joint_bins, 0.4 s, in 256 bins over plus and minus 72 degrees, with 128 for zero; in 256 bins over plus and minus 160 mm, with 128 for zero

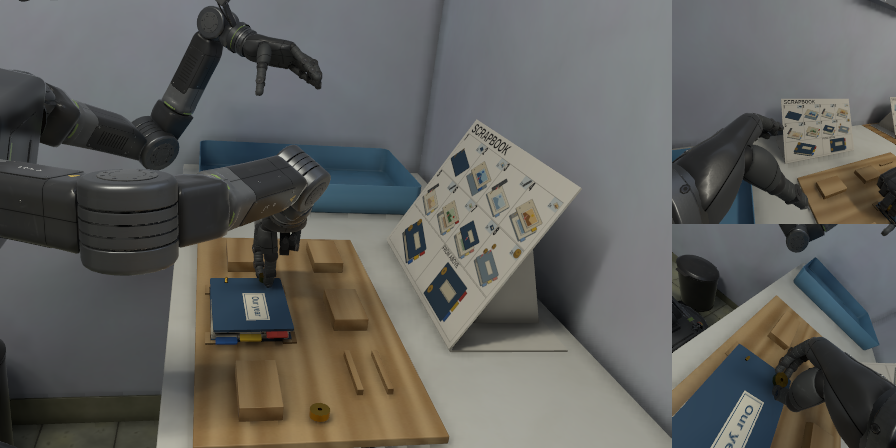R joints 107 39 -99 93 123 -60 -50, 496 -81 47, 0 -1 -100, -9 100 -1, 17, tips 15 31 124, 24 63 125, 6 63 125, -9 41 58, -21 40 52. L joints 65 42 3 101 76 -88 39, 547 282 292, 21 -73 -65, -96 -3 -28, 96, tips 15 12 123, 21 -106 124, 4 -106 125, -13 -107 122, -28 -104 102. Torso joints 182. Base. Camera 405 -1064 521, 18 92 -36, 98 -16 10

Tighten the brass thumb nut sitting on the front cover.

152 130 98 152 89 161 217 4 127 125 129 128 130 129 128 129 128 127 129 127 128 129 127 128 128 128 128 128 128 128 255 128 128 128 128 128 128 128 128 128 128 128 128 128 128 128 128 128 128 128
